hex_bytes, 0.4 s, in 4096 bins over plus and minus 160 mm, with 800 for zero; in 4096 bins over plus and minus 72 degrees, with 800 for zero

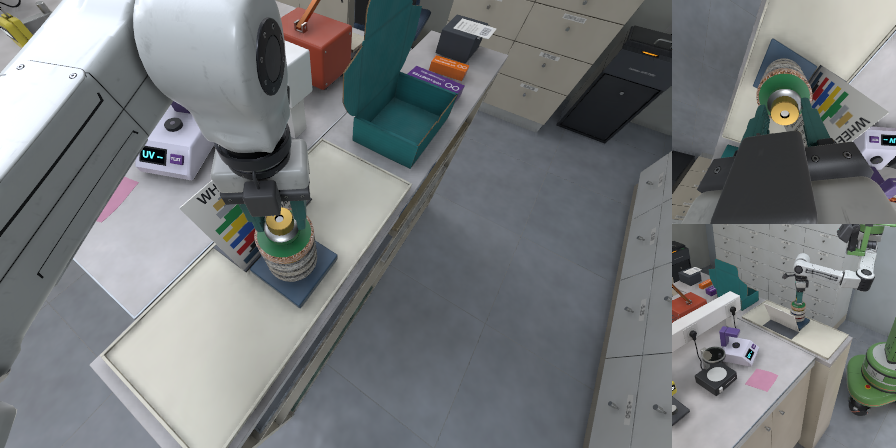R -78 329 199, 0 100 0, -100 0 -7, 47. Base. Head 8 60. Camera 519, 0 87 50, 100 0 0

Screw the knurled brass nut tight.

7FF7F88088018052A6800800800800800800
